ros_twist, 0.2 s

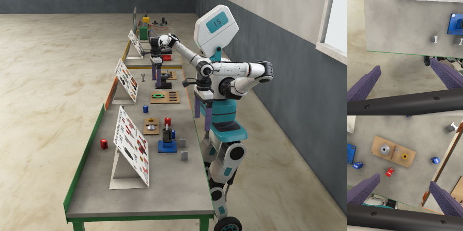R 396 -194 295, 0 0 -100, 0 -100 0, 128. L 328 501 320, 0 0 -100, 0 -100 0, 128. Base. Camera 814 1767 989, -24 -87 -43, -96 26 0

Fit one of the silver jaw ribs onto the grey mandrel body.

right_twist: {linear: {x: 0.000, y: 0.000, z: 0.000}, angular: {x: 0.00, y: 0.00, z: 0.00}}
right_gripper: {position: 0.128}
left_twist: {linear: {x: 0.000, y: 0.000, z: 0.000}, angular: {x: 0.00, y: 0.00, z: 0.00}}
left_gripper: {position: 0.128}
cmd_vel: {linear: {x: 0.009, y: 0.000}, angular: {z: 0.13}}
